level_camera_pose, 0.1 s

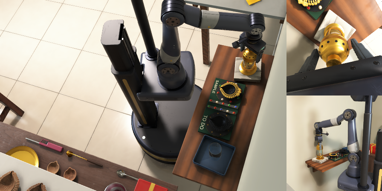R 243 1364 864, -1 100 -1, -64 0 77, 82. Camera 1514, -17 88 45, 98 19 0
R561841466499600499436500577082

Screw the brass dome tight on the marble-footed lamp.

R561841466500600500407500536082
